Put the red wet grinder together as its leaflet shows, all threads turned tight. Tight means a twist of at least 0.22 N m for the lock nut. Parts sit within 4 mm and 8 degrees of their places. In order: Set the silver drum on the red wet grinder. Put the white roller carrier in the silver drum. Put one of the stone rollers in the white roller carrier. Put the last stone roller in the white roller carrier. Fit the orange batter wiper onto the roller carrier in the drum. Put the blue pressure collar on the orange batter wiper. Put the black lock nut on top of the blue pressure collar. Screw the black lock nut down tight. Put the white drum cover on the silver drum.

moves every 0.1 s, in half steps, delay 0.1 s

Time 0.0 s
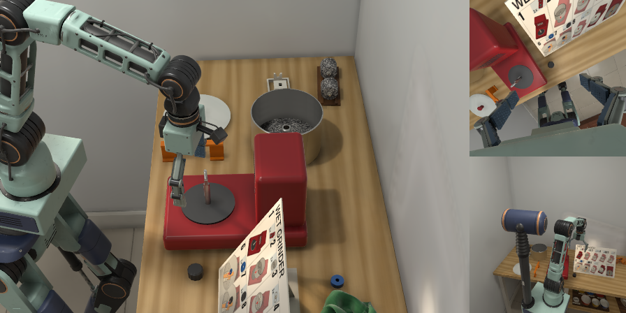C545 R470783511501600500476500403138e389697541

hold
B500501501
B501504502
B503508504
B505513506
B506517508
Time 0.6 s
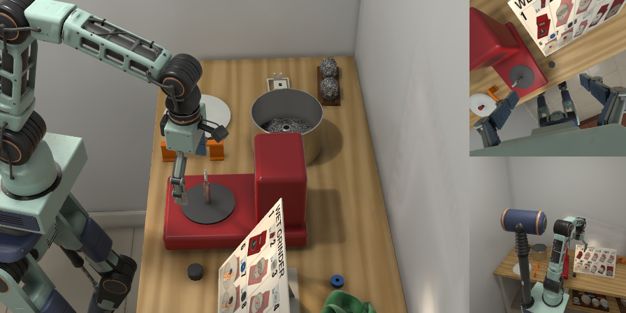C545 R471783513501600500476500403138e390697543

B506521510
B507523511
B509526513
B510530515
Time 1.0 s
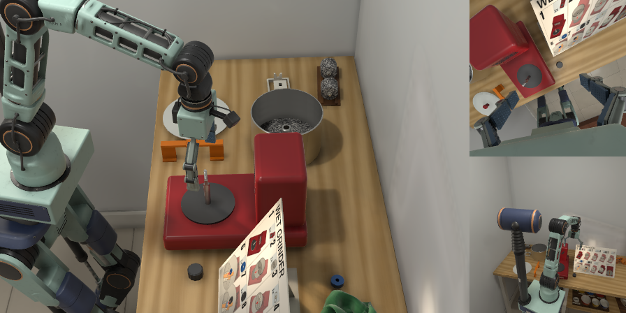C545 R477783524501600500479500402138e395697552

B510532516
B511534517
B511536517
B512537518
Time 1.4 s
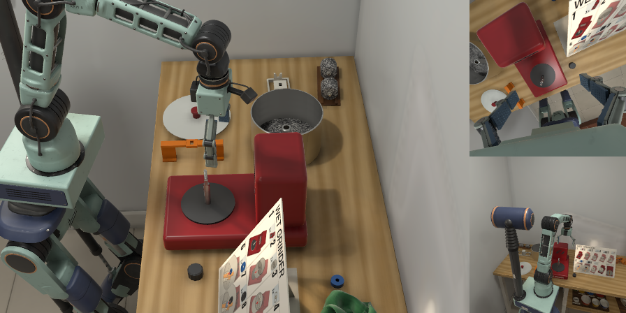C545 R485783542501600500484500401138e402697566

B512538519
B513539519
B512539519
B512539519
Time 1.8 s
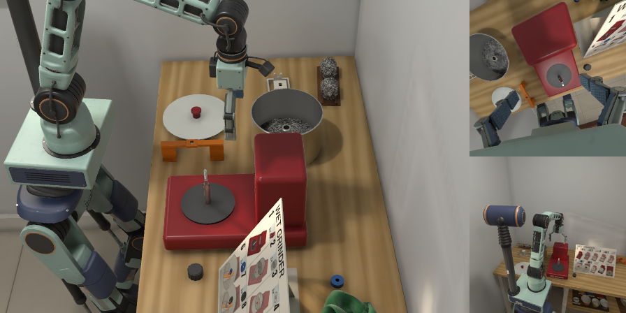C545 R495783564501600500489500401138e410697583

B512537518
B511535517
B511533516
B510532516
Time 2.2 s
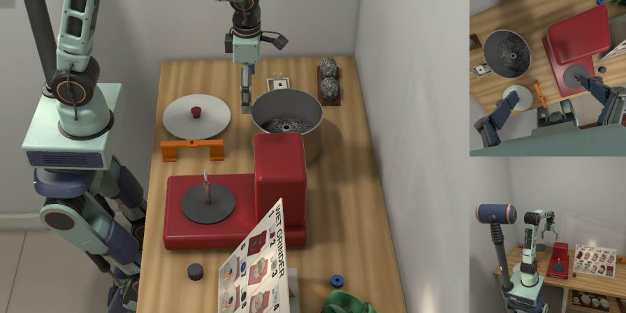C545 R503783586500600500495500400138e417697600

B509529515
B508526513
B508523511
B506519509
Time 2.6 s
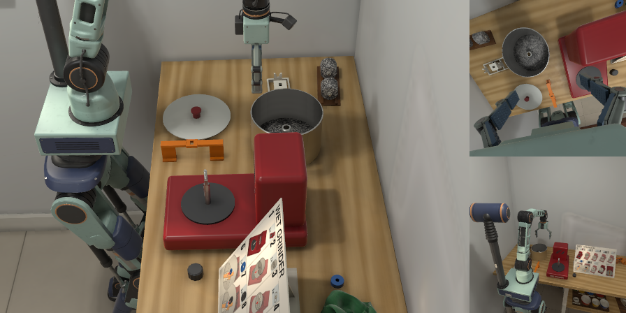C545 R508783604501600500499500400138e422697614

B505515507
B504511505
B502507503
hold
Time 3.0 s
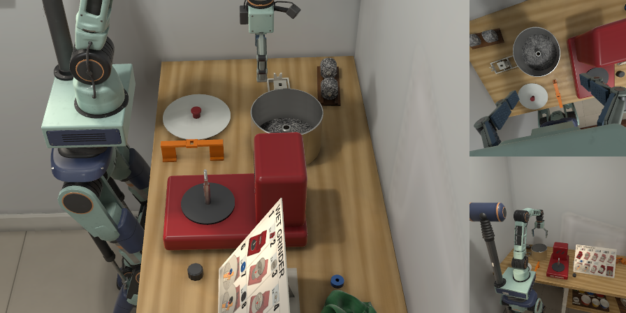C545 R511783613501600500501500400138e425697622

hold
hold
hold
hold
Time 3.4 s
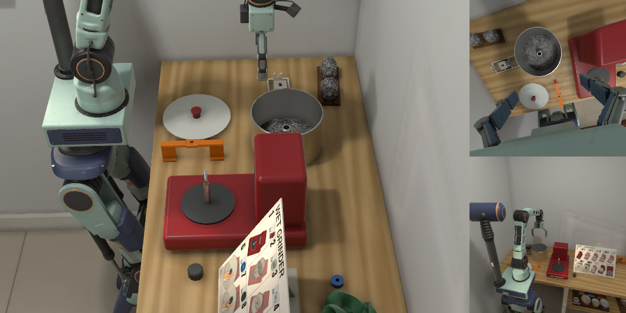C545 R511783614501600500502500400138e425697622

hold
R509512490500500500460
R520528478500500500460
R533544465500500500460
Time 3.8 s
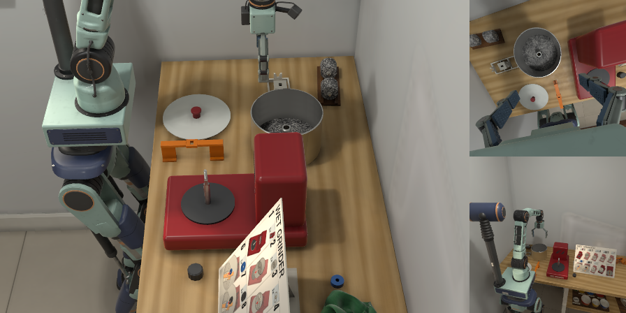C545 R512785613501600500502500400131e426697622

R542556457500500500460
R544566453500500500460
R546570454500500498460
R542574457499502498460
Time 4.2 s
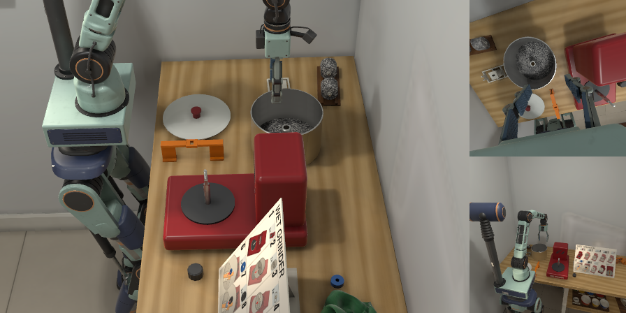C545 R521797604500600500502500400076e437702620

R538576462499502498465
R530576470
R521570481
R511554490
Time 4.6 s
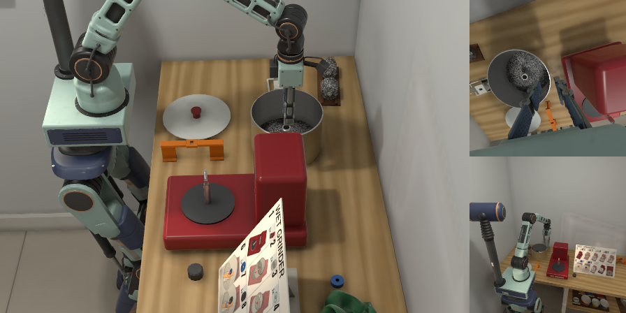C545 R529814596500600500501500400034e449708617

R503538497
R498520500
hold
hold
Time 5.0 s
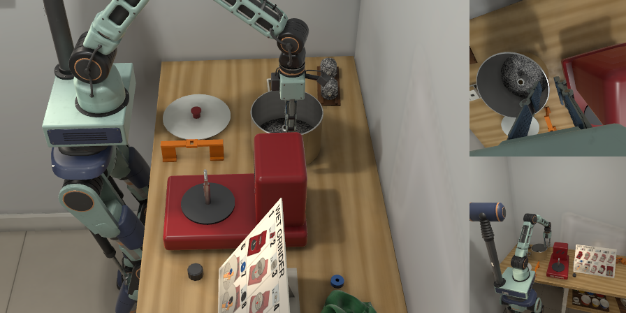C545 R529821595501600500501500400034e453711615

hold
R500524502
R500550502
R500574502
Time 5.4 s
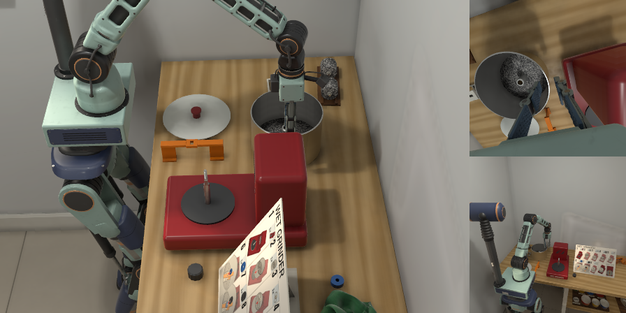C545 R529824596501600500501500400034e454712616

R500584500
R498582500
R500570500
R500552500
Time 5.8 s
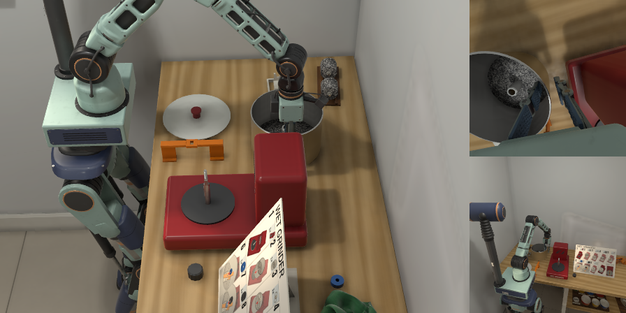C545 R529841596501600500501500400034e461717614

R500534500
R500516500
hold
R500500500
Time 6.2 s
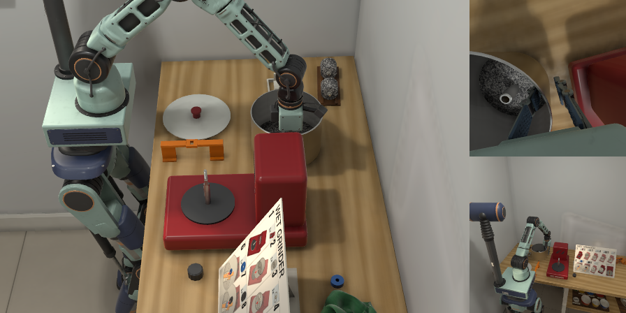C545 R529847596501600500501500400034e464721613

R500500500500498500466
hold
hold
hold
hold
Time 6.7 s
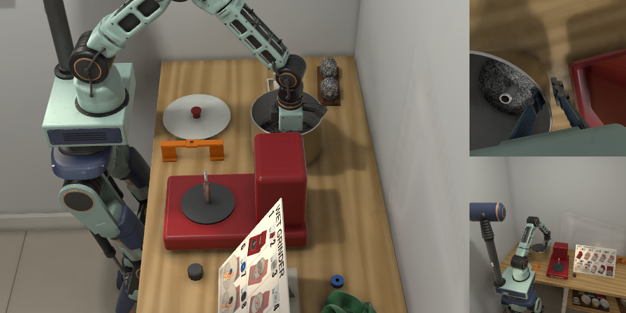C545 R529847596501600500502500400014e464721613

R500500500
hold
hold
hold
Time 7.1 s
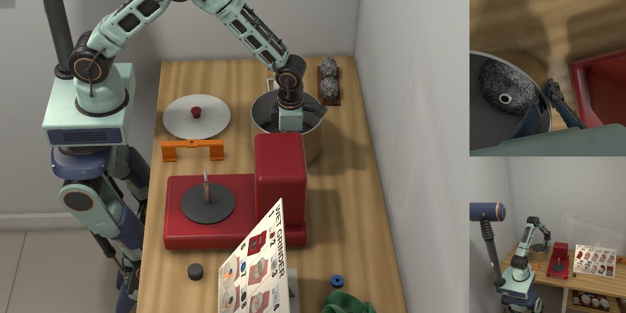C545 R529847596501600500502500400004e464721613

hold
R500486500
R500470500
R498446500
R492424498
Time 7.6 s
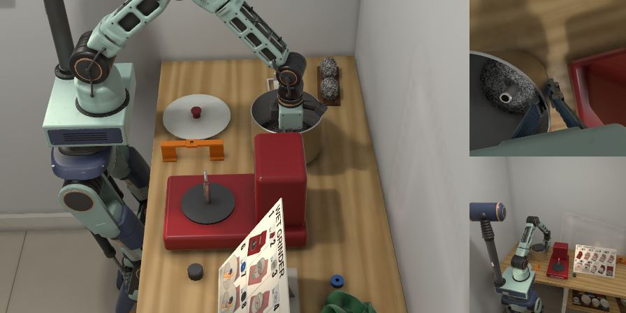C545 R529845595500600498502498400005e463720614

R476406498
R458384494515500499500
R442384484
R436394484
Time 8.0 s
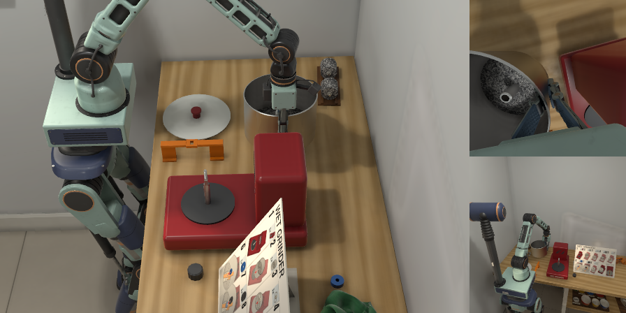C545 R523826594501600495502495400005e453711617

R428406482
R427408480
R425408477512502501500
R424410473
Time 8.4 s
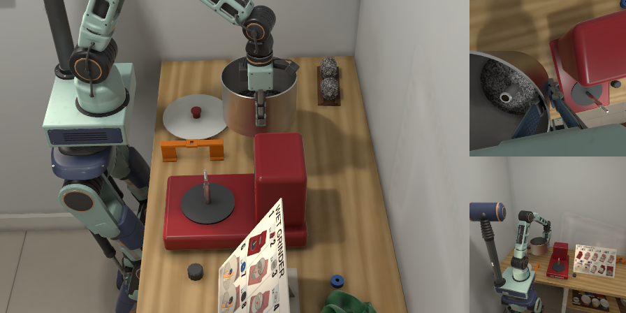C545 R508808589501600496502495400005e434700617

R426414467
R423414460
R425420453
R432428442
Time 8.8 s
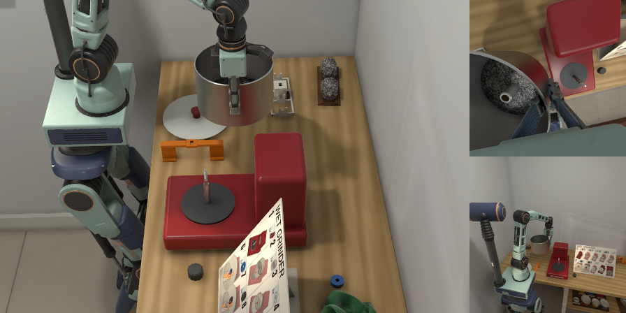C545 R492791581501600496502496400005e416695618

R440438425
R449448415512502501500
R460462404
R470474396
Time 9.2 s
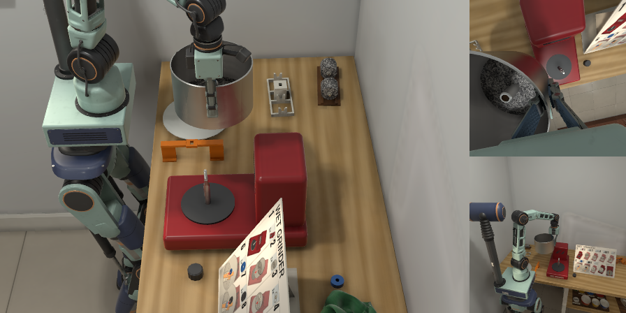C545 R480781565500600498502498400005e409694618

R479486392
R483498393
R488514398
R492528407
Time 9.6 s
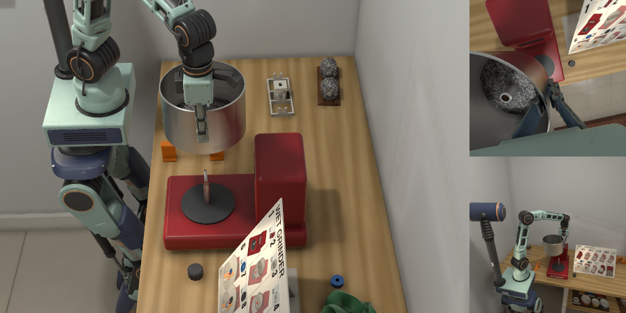C545 R476781541500600498502498400005e418696611

R496538433
R497542462
R498540485
R498528500
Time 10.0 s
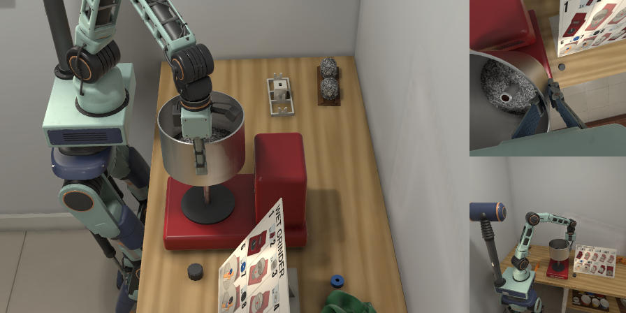C545 R475791528501600496502496400005e427700602

R499510506
hold
hold
R497488503515500499500
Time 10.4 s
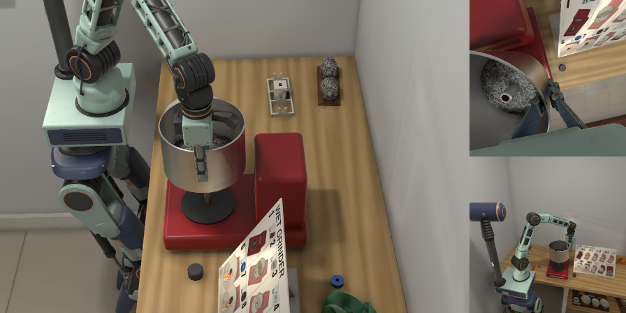C545 R475795528501600497502497400005e429701601

R498490501516500500500
R497490503516500500500
hold
R497488503513500499500
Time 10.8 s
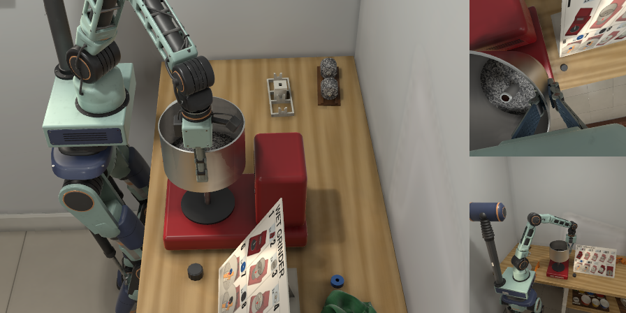C545 R475795528501600500502500400005e430702599

R497488503514500501500
hold
hold
R499488506513502499500
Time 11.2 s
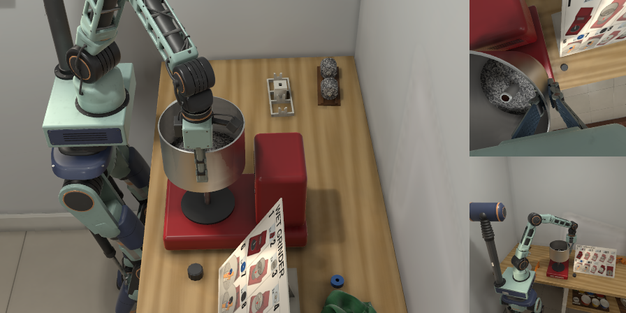C545 R475795527500600501502501400005e430702599

R497488505
R498500501
R496518501
R496534501513500499500
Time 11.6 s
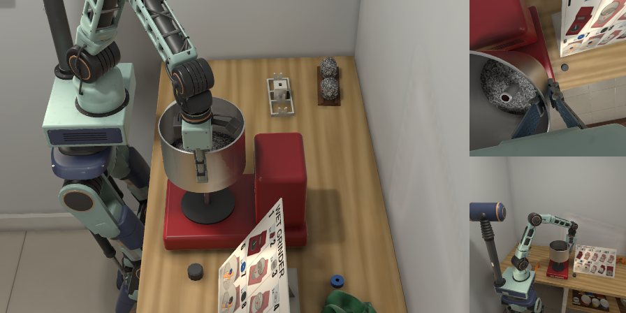C545 R475796527501600501501501400005e430702599

R497540503
R497542503
R497542503
R497538503
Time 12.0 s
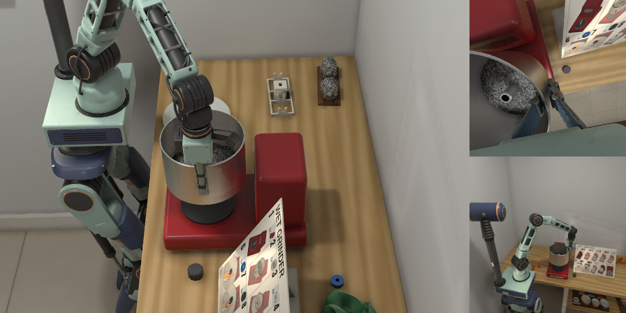C545 R475807527502600501502501400005e432704597

R497530503
R497522503
R497516503
R497506503
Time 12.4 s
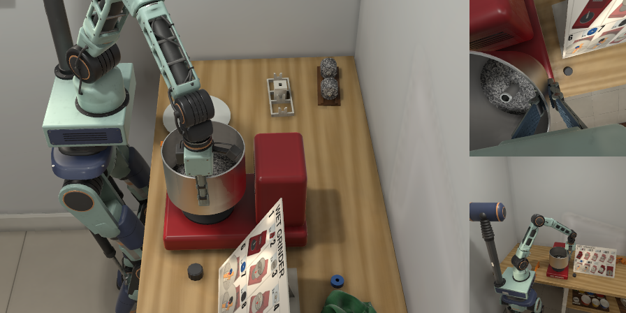C545 R475816527501600501501501400005e435706594

hold
R497488503
hold
hold
